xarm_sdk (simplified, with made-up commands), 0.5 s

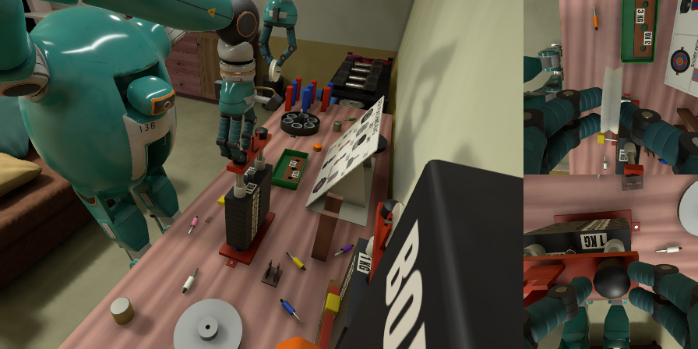R 462 -122 322, 1 5 -100, -3 -100 -5, 28, tips 0 -23 146, 12 21 146, -12 22 146. L 413 213 414, -4 0 -100, 100 -1 -4, 9, tips 0 13 145, 12 -12 146, -12 -13 146. Base. Camera 675 -569 623, -28 75 -60, 93 37 4
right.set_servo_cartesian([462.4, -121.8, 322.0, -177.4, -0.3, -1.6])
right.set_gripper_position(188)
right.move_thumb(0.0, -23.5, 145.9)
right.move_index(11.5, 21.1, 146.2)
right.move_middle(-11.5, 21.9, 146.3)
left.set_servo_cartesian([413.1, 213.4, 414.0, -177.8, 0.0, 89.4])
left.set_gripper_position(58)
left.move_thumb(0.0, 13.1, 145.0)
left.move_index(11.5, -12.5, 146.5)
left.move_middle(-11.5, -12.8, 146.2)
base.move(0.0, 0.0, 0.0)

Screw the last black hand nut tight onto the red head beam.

right.set_servo_cartesian([461.8, -123.1, 332.2, -180.1, -3.8, 65.9])
right.set_gripper_position(216)
right.move_thumb(0.0, -24.6, 145.8)
right.move_index(11.5, 24.2, 146.2)
right.move_middle(-11.5, 23.4, 146.3)
left.set_servo_cartesian([413.0, 213.3, 413.9, -177.7, 0.0, 89.4])
left.set_gripper_position(0)
left.move_thumb(0.0, -1.7, 138.4)
left.move_index(11.5, -0.2, 141.5)
left.move_middle(-11.5, -1.8, 142.1)
base.move(-0.2, 0.1, 0.0)
